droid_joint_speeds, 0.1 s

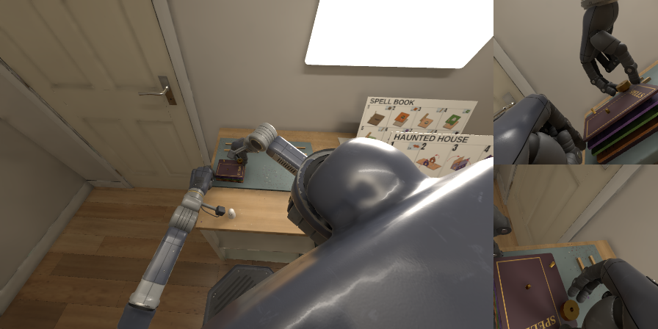R joints 87 44 -85 110 35 -72 19, 456 -336 69, -1 0 -100, 100 -9 -1, 35, tips 15 22 124, 24 72 125, 6 72 125, -10 41 66, -21 39 59. L joints -2 22 -55 77 -7 -12 25, 482 -207 51, 43 -51 -74, -48 57 -67, 0, tips 21 -44 80, 18 -48 124, 6 -43 74, -10 -40 66, -22 -39 60. Torso joints 572. Base. Head -41 52. Camera 89 -51 627, 46 -41 -79, -66 -75 0

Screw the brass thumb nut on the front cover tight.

[-0.10, 0.54, 0.11, -0.68, 1.95, 0.26, -2.45, 0.64, 0.000, 0.000, 0.000, 0.000, 0.000, 0.000, 0.000, 0.000, 0.000, 0.000, 0.000, 0.000, 0.000, 0.000, 0.000, 0.00, 0.00, 0.00, 0.00, 0.00, 0.00, 0.00, 1.00, 0.000, 0.000, 0.000, 0.000, 0.000, 0.000, 0.000, 0.000, 0.000, 0.000, 0.000, 0.000, 0.000, 0.000, 0.000, 0.000, 0.000, 0.000, 0.00, 0.00, 0.00]
